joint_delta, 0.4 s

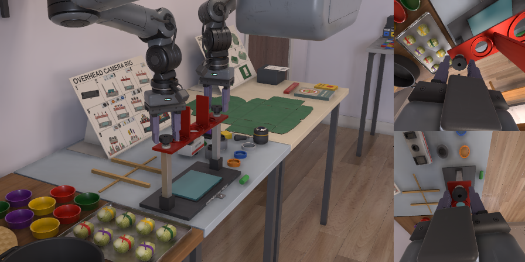R joints 80 61 -114 118 -63 -19 -134, 342 -304 1000, 0 -1 -100, -99 -13 0, 45. L joints 76 7 -108 99 -73 -17 143, 340 -14 1001, 0 0 -100, -63 -78 0, 45. Torso joints 620. Base. Camera -333 1011 1480, 46 -81 -35, -87 -49 0

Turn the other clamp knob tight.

R511500486504507499269482 L502500499503501500552482 B500500500
